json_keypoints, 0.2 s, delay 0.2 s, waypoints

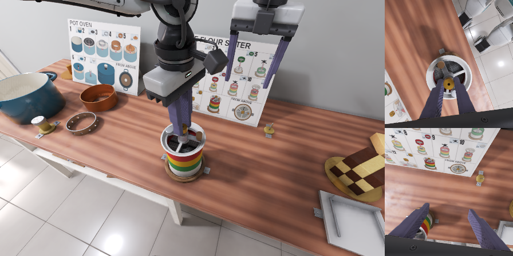R 540 -131 1064, 0 0 -100, -32 -95 0, 93. L 417 40 996, 0 -1 -100, -85 53 -1, 25. Base. Camera 149 3 1287, 67 3 -74, 4 -100 0
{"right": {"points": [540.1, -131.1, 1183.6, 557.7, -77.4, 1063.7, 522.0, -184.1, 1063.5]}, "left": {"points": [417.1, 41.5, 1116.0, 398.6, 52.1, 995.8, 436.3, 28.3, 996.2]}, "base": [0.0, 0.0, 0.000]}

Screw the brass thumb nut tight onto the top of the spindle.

{"right": {"points": [539.9, -130.6, 1183.6, 557.5, -77.0, 1063.7, 521.7, -183.7, 1063.5]}, "left": {"points": [417.2, 41.6, 1112.2, 400.5, 50.9, 992.0, 434.6, 29.4, 992.4]}, "base": [-0.1, 0.0, 0.001]}
